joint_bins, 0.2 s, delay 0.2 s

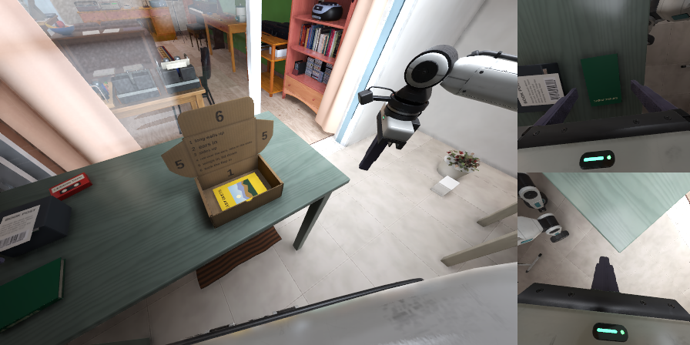R joints 107 73 -104 103 95 -91 -25, 427 -397 932, 0 0 -100, 82 -57 0, 0. L joints 106 102 -105 112 88 -91 -58, 304 511 886, 0 -1 -100, -93 -37 1, 128. Torso joints 334. Base. Head -12 49. Camera 146 -16 1300, 65 -14 -75, -21 -98 0

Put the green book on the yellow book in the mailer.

128 128 128 128 128 128 128 0 128 128 128 128 128 128 128 255 128 128 128 128 128 128
